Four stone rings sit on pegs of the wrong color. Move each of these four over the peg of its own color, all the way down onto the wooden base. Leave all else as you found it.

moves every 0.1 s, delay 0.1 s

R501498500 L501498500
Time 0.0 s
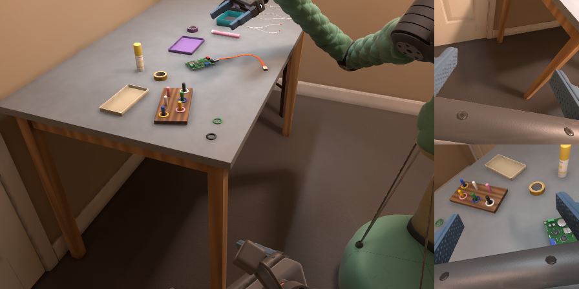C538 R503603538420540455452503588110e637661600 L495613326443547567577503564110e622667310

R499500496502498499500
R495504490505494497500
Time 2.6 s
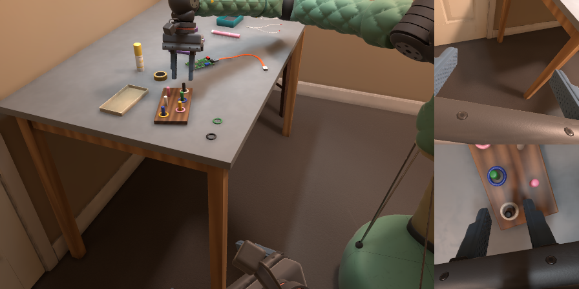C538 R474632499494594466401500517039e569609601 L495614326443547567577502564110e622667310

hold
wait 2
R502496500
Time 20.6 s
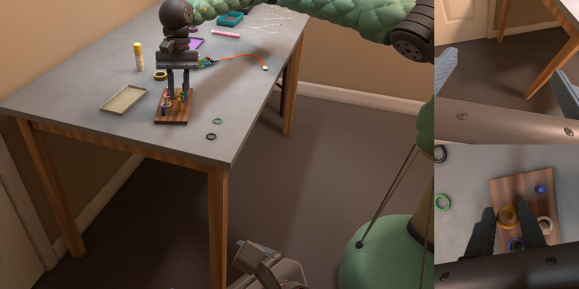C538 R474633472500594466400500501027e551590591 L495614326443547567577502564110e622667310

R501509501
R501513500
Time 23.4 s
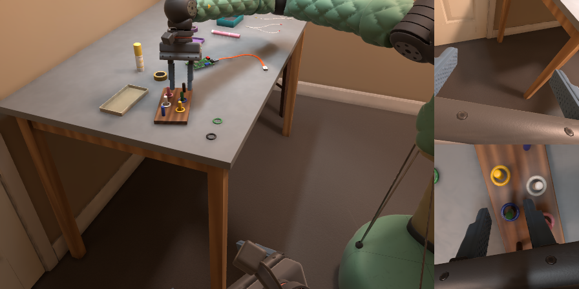C538 R474633486497594466400500510039e560602597 L495614326443547567577502564110e622667310

hold
hold
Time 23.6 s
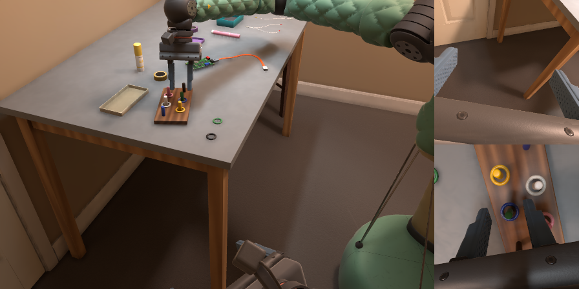C538 R474633486497594466400500510039e560602597 L495614326443547567577502564110e622667310

R502503500
R502509500
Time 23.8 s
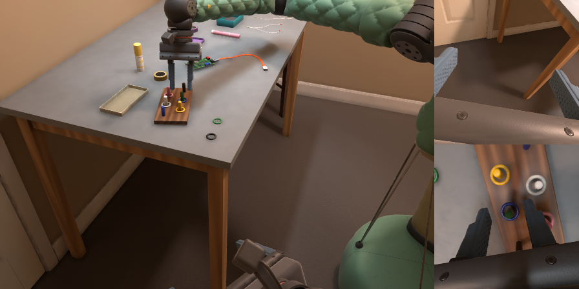C538 R474634486497594466400500510039e561602597 L495614327443547567577502564110e622667310

R501513500
R501514500
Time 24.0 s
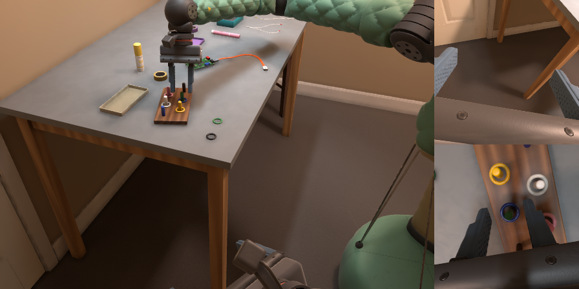C538 R474637486497594466400500510039e561603597 L495614326443547567577502564110e622667310

R501513500
R502511500
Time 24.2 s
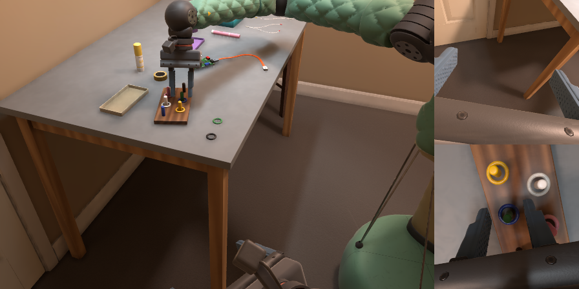C538 R474640486497594466400500510039e561603597 L495614326443547567577502564110e622667310

R502506500
R502502500
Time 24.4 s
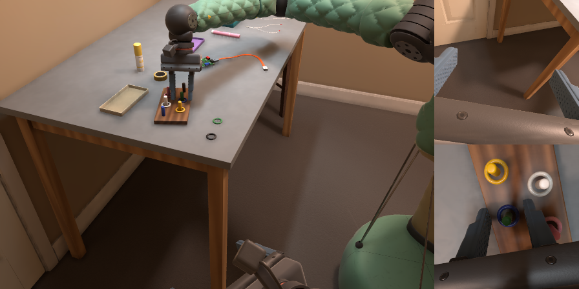C538 R474643486497594466400500510039e561604597 L495614326443547567577502564110e622667310

hold
hold
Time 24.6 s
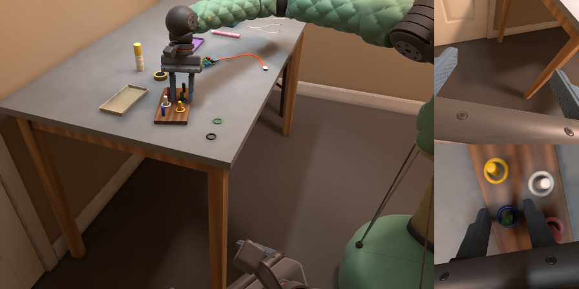C538 R474643486497594466400500510039e562604597 L495614326443547567577502564110e622667310

hold
R501498500501499501483
hold
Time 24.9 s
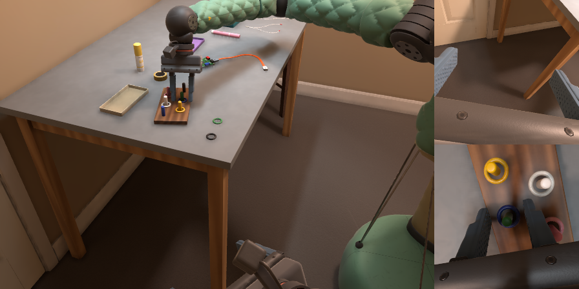C538 R474643486497594466400500509039e562604597 L495614326443547567577502564110e622667310

R501498499500500500500
hold
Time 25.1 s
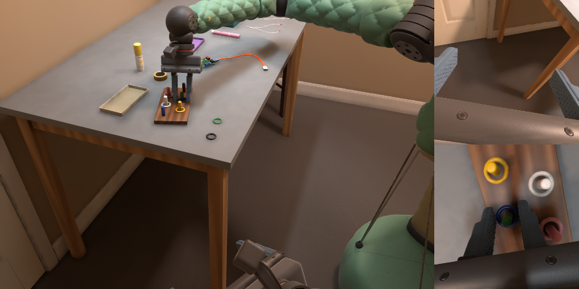C538 R474643486497594466400500509027e561604597 L495614326443547567577502564110e622667310

R501494500
R502486500500499500500
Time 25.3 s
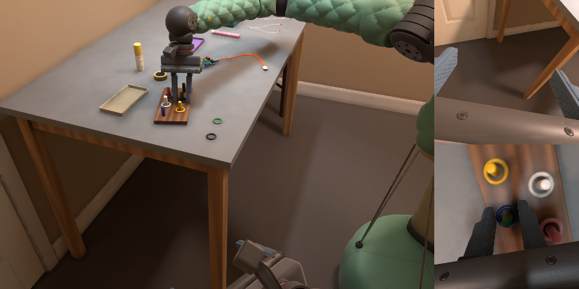C538 R474642486497594466400500509027e561604597 L495614326443547567577502564110e622667310

R502478500499498500500
R502473499499498500500
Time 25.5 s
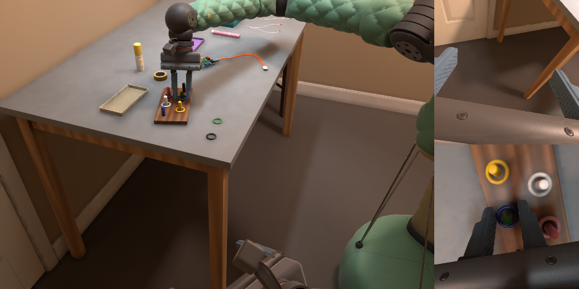C538 R474640486497594466400500508027e561604597 L495614326443547567577502564110e622667310

R497475491500497500500
R488480477500496500500
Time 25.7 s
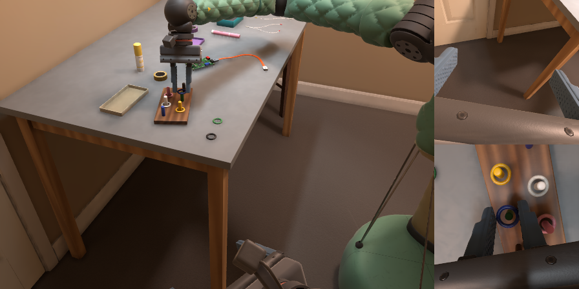C538 R474634486498594465400500507027e561603597 L495613326443547567577502564110e622667310

R481487466500495500500
R479496462499495500500 L501499499
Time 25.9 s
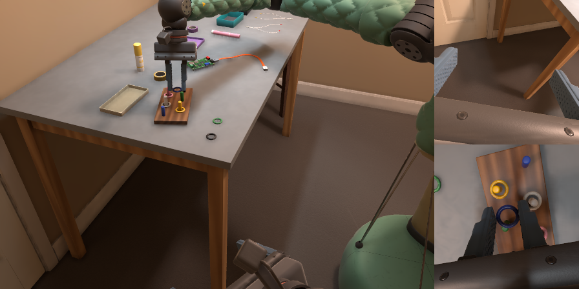C538 R469631478500594465400500502027e552591591 L495614326443547567577502564110e622667310

R482502466499496501500
R488506476499498501500
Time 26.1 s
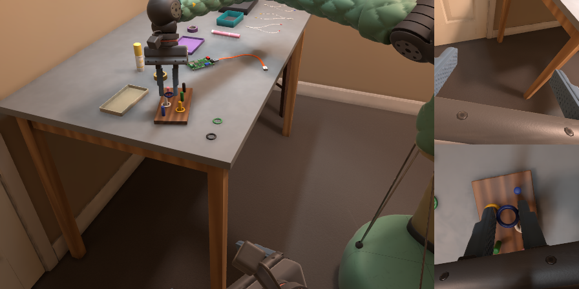C538 R465631472501594465400501499027e549586589 L495614326443547567577502564110e622667310

R494505488499499501500 L502497501
R499502496
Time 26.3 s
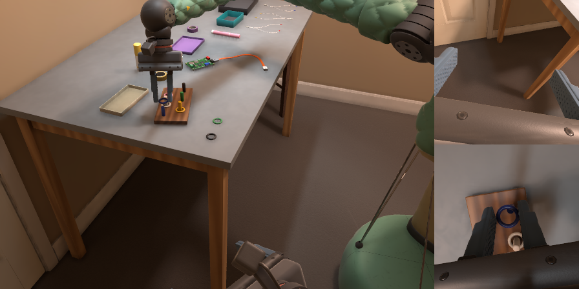C538 R463633467501594465400500498027e544579584 L495614326443547567577502564110e622667310

R501499499
hold
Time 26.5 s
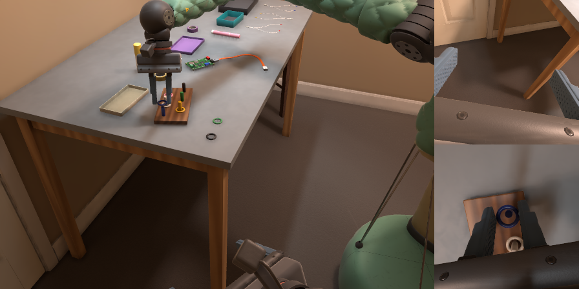C538 R462633467500593464400500498027e544579584 L495613327443547567577503564110e622667310

hold
R502504500
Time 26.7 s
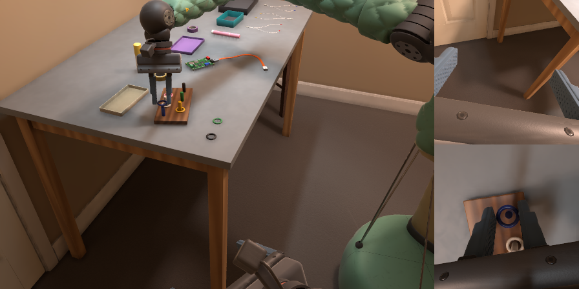C538 R462633467500593464400500498027e544579584 L495613326443547567577502564110e622667310

R501509500
R501513500
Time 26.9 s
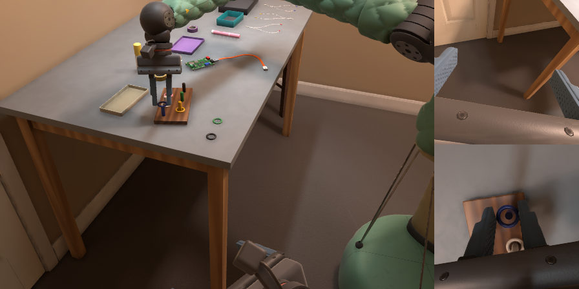C538 R462635467500593464400500498027e544579584 L495614326443547567577502564110e622667310

R501514500e493500493
R502513500
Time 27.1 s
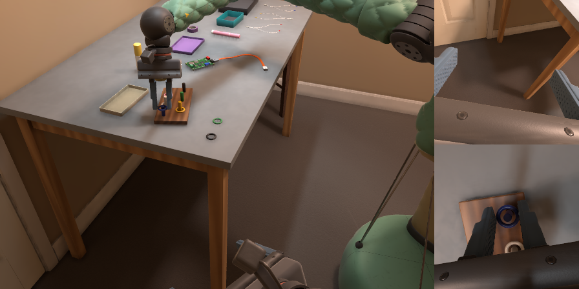C538 R462639467500593464400500498027e543580583 L495613327443547567577502564110e622667310

R502511500
R502506500
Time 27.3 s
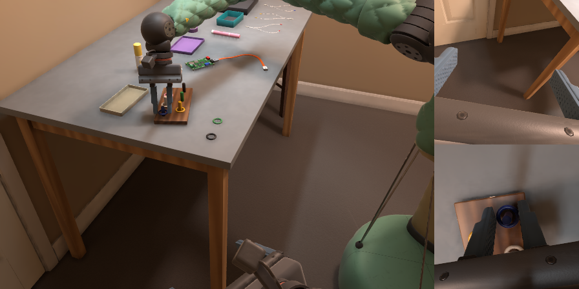C538 R462641467500593464400500498027e543580583 L495614327443547567577502564110e622667310

hold
R501499500
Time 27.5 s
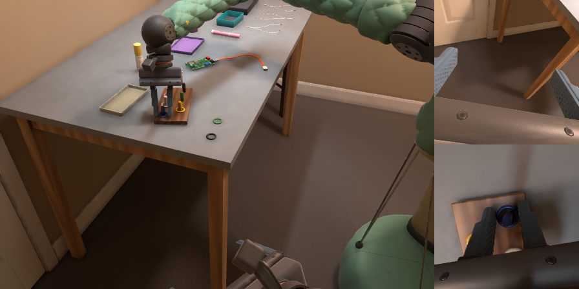C538 R462643467500593464400500498027e543580583 L495613326443547567577502564110e622667310

hold
hold
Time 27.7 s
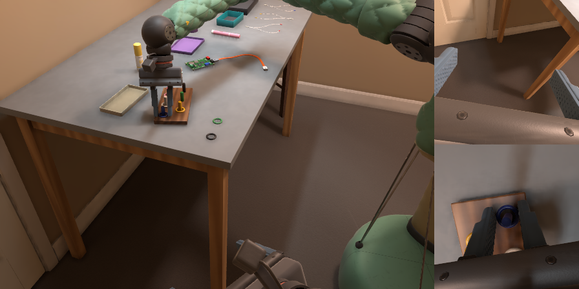C538 R462643467500593464400500498027e543580583 L495613326443547567577502564110e622667310

hold
R502498500500500500512
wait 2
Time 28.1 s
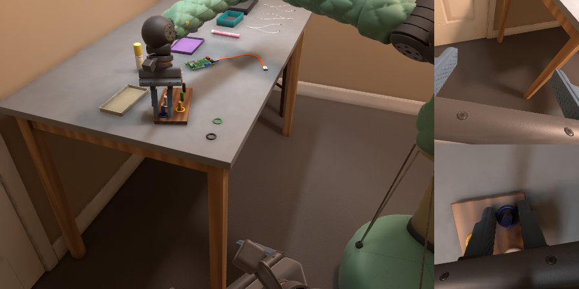C538 R462643467500593464400500498027e543580584 L495614326443547567577502564110e622667310

R501498500
hold
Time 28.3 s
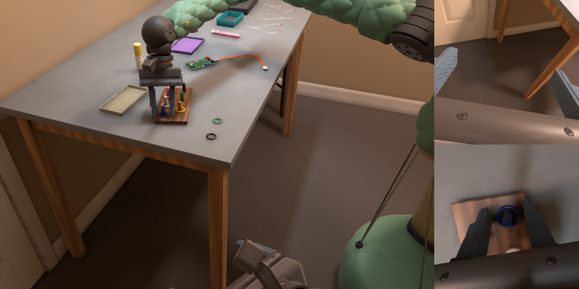C538 R462643467500593464400500498039e543580584 L495614326443547567577502564110e622667310

hold
R502494500
R502486500
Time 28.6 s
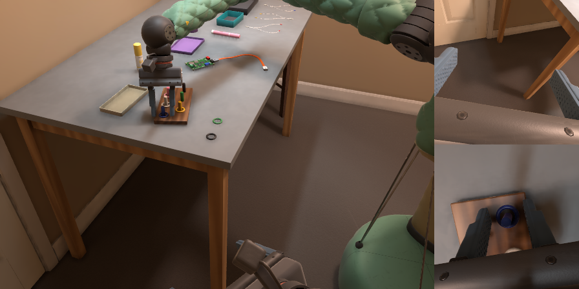C538 R462643467501593464400500498039e543580583 L495613326443547567577502564110e622667310

R501478500
R501472500
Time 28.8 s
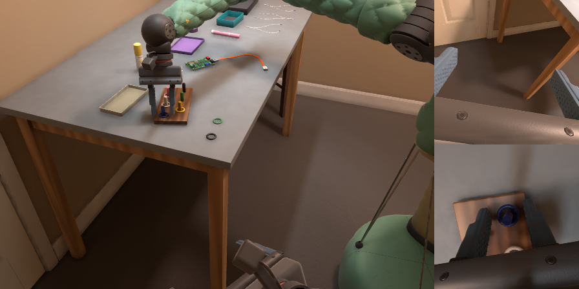C538 R462641467500593464400500498039e544580584 L495614326443547567577502564110e622667310

R501465502500500500514
R502457506
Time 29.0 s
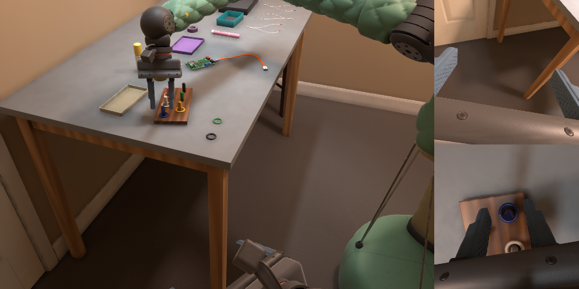C538 R462635467500593464400500498039e544580584 L495613326443547567577502564110e622667310

R501452510500500500533
R501453514
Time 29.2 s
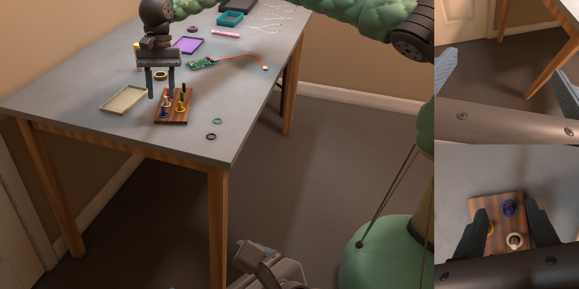C538 R462624469500593464400500498063e545579585 L495614326443547567577502564110e622667310

R501461514500500500508
R501472511
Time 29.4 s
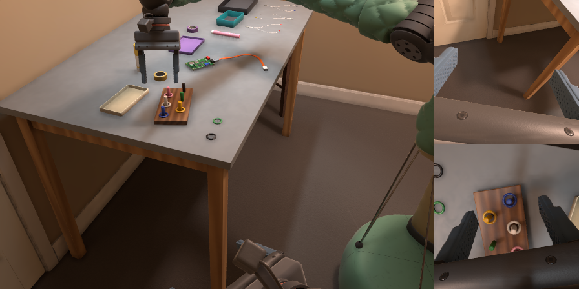C538 R462617471500593464400499498072e546579585 L495613326443547567577502564110e622667310

R501482507
hold
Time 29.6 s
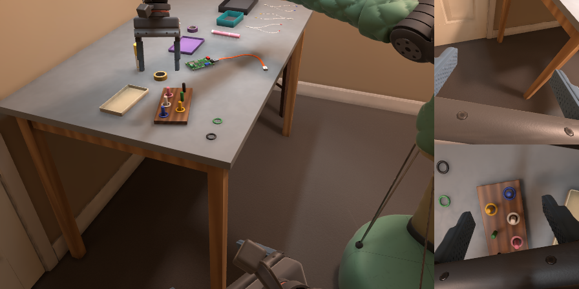C538 R462610474500593464400499498080e546579586 L495613326443547567577502564110e622667310

hold
hold
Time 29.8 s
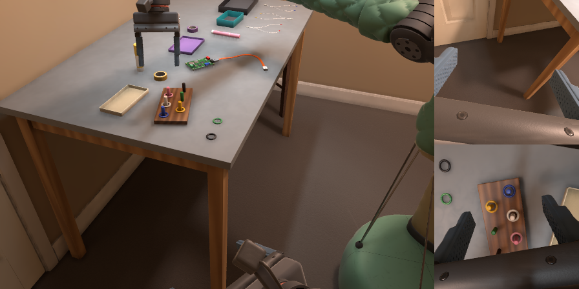C538 R462609474500593464400500498080e546579586 L495613326443547567577502564110e622667310

hold
hold
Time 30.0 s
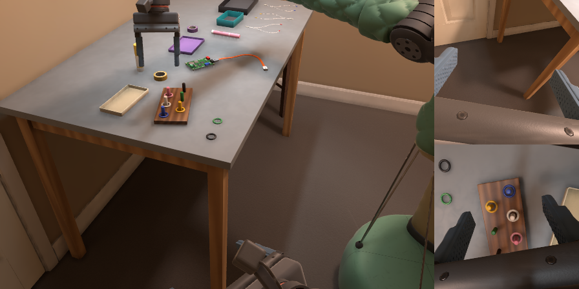C538 R462609474500593464400500498080e546579586 L495614326443547567577502564110e622667310

hold
hold
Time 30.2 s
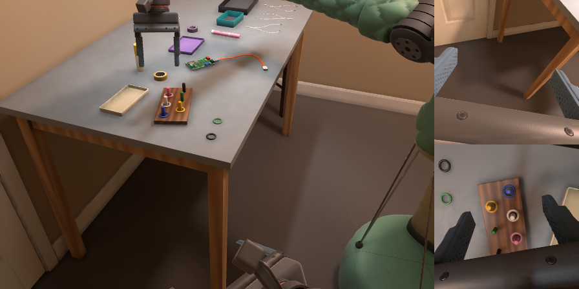C538 R462609474500593464400500498080e546579586 L495613326443547567577502564110e622667310

hold
hold
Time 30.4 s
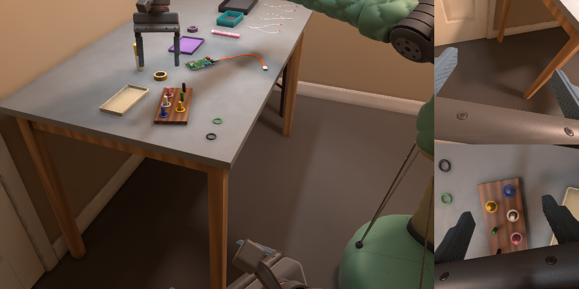C538 R462609474500593464400500498080e546579586 L495613326443547567577502564110e622667310

hold
hold
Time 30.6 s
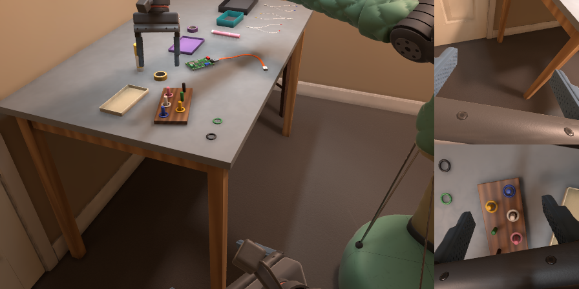C538 R462609474500593464400500498080e546579586 L495613326443547567577502564110e622667310

done
